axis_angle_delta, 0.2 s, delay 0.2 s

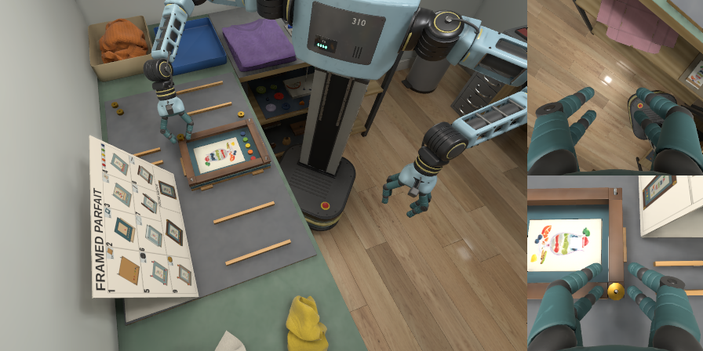R 437 -411 863, 35 35 -87, 71 -71 0, 33, tips 18 -25 131, 19 25 131, -19 25 131, -19 -25 131. L 403 313 905, 24 -4 -97, -17 -99 0, 55, tips 19 35 131, 19 -35 131, -19 -35 131, -19 35 131. Base. Camera 908 134 1636, -49 -24 -84, -43 90 -1

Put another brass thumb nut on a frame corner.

right position: 0.3 -1.1 3.8; rotation: -0.05 0.05 -1.00 10.2; gripper: 5.7; thumb: 0.0 -1.2 0.0; index: 0.0 1.2 0.0; middle: 0.0 1.2 0.0; ring: 0.0 -1.2 0.0
left position: 0.0 0.0 0.0; gripper: 5.5; thumb: 0.0 0.0 0.0; index: 0.0 0.0 0.0; middle: 0.0 0.0 0.0; ring: 0.0 0.0 0.0
base: 0.0 0.0 0.0
